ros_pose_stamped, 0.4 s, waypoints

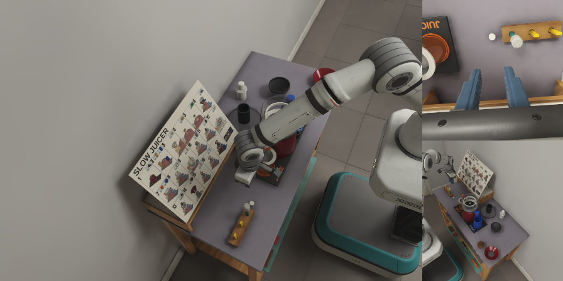R 530 379 231, 0 -1 -100, 4 100 -1, 28. Camera 349 774 1177, 33 -43 -84, -89 -45 -12
pose: {position: {x: 0.5296, y: 0.3790, z: 0.2307}, orientation: {x: 0.021, y: 1.000, z: -0.003, w: 0.001}}
gripper: {position: 0.0277}

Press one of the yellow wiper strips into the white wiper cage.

pose: {position: {x: 0.5293, y: 0.4747, z: 0.1287}, orientation: {x: 0.021, y: 1.000, z: 0.001, w: 0.001}}
